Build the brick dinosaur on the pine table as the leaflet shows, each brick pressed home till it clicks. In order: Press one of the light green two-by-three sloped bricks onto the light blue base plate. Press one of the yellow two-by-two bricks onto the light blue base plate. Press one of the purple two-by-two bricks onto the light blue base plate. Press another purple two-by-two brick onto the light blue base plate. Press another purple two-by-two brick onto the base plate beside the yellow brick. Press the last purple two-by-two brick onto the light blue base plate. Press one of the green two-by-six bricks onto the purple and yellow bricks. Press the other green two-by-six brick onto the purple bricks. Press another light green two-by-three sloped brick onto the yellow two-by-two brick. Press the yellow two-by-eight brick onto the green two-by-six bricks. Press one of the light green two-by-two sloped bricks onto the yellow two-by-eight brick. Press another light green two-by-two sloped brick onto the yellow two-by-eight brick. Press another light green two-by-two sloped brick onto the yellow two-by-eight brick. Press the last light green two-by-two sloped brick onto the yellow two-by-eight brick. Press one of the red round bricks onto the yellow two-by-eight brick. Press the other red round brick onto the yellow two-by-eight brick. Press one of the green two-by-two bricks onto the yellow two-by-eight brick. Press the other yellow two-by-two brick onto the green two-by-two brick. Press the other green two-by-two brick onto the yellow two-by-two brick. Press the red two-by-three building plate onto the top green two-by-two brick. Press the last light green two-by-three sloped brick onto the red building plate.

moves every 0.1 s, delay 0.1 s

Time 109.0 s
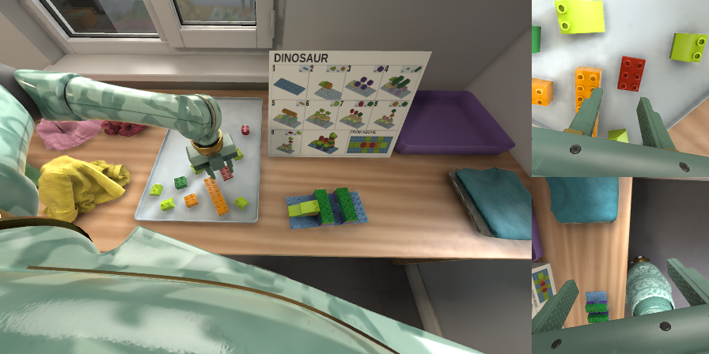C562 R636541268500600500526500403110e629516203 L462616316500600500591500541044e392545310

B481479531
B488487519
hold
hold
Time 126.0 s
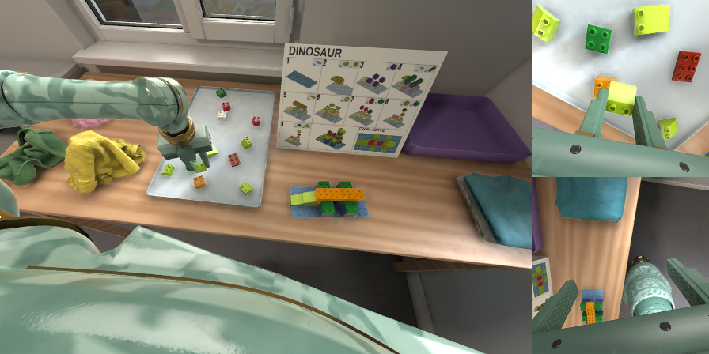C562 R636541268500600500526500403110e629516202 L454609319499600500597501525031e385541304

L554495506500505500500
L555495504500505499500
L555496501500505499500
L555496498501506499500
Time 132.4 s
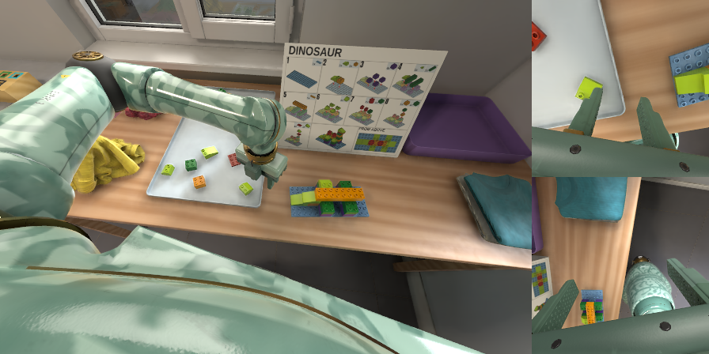C562 R636541268500600500526500403110e629516202 L488612306500600500581500441044e415551320

L476513500500515501500
L487510500500510501500
L495506500500505500500
hold
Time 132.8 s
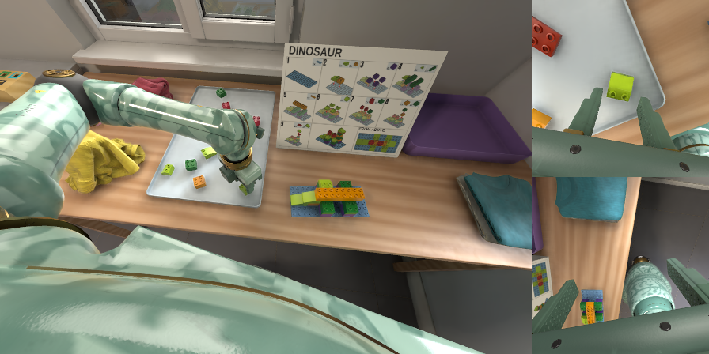C562 R636541268500600500526500403110e629516202 L479617306500600500568500427044e408554317

hold
hold
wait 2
L501500499
hold
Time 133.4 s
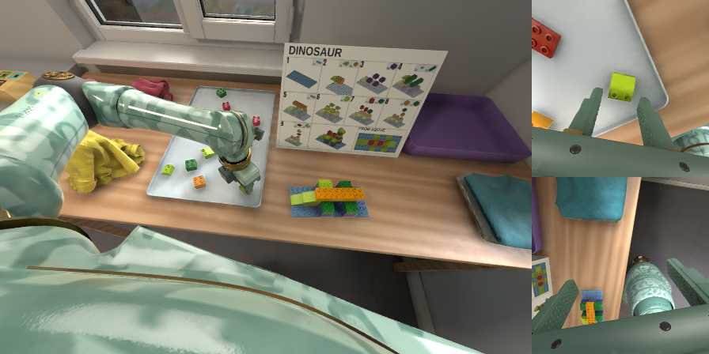C562 R636541268500600500526500403110e629516202 L479617306500600500568500426044e408554317

hold
hold
L500503501
L501507502500499500500
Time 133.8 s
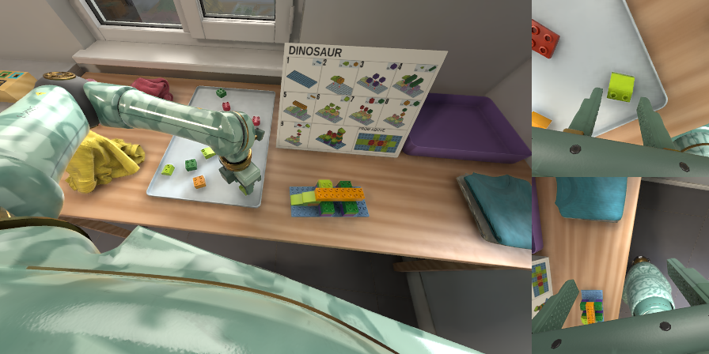C562 R636541268500600500526500403110e629516202 L479618306500600500568500426044e409554317

L502510502
L502511501
L501509500
L500506500
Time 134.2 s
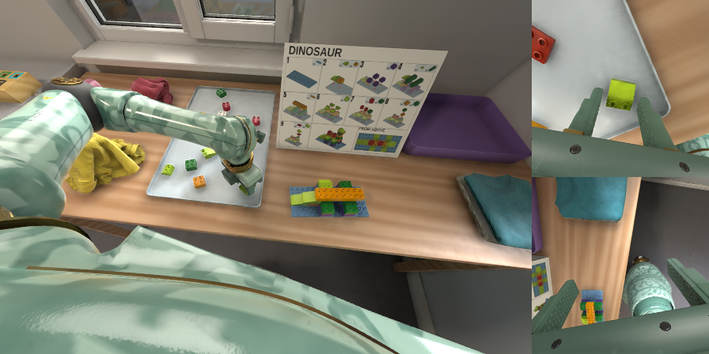C562 R636541268500600500526500403110e629516202 L480623307500600500568500427044e409557316

hold
hold
L500500500500500500460
L500500500500500500460
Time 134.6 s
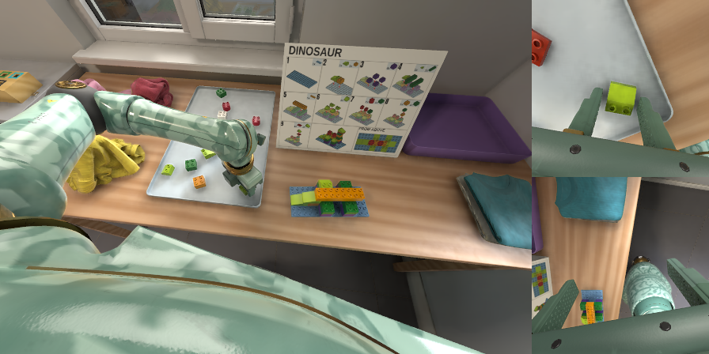C562 R636541268500600500526500403110e629516202 L480623307500600500568500427044e409558316

L500499499500500500467
hold
hold
hold
L500492500
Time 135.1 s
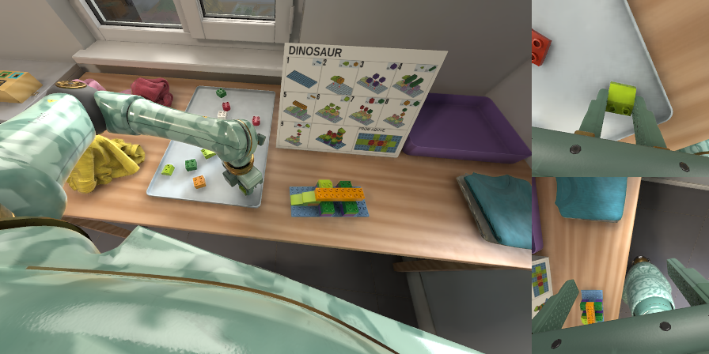C562 R636541268500600500526500403110e629516202 L480623307500600500568500427031e409558316

L501482500
L506469500500499500500
L514461499500497501500
L530466498500493501500
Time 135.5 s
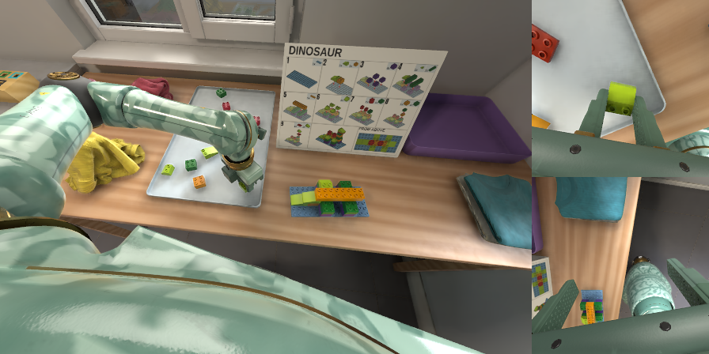C562 R636541268500600500526500403110e629516202 L482613307500600500569500428031e413550320

L544477499500490500500
L551487499500486500500e553492510
L554493499500483500500
L555496498500481499500
